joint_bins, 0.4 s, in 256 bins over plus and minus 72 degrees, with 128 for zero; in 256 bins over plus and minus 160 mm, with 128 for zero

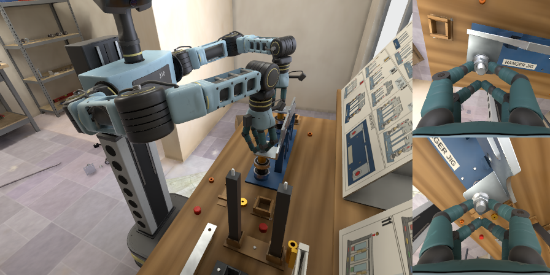R joints 104 17 -98 84 -77 88 -80, 488 -23 142, 0 0 -100, 83 -56 0, 18, tips 18 -17 130, 19 17 131, -19 6 126, -19 -5 126. L joints 101 60 -94 99 -84 95 -41, 483 290 143, 0 0 -100, 16 -99 0, 19, tips 18 17 130, 19 -18 131, -19 -6 127, -19 7 127. Torso joints 620. Base. Camera 616 -557 543, -42 73 -55, 89 44 -10

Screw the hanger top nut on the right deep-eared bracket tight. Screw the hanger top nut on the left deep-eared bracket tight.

133 123 122 126 134 124 215 6 128 124 131 128 134 134 128 135 134 128 122 134 126 129 130 123 126 129 37 7 128 129 129 128 125 131 128 123 131 128 132 131 128 128 128 128
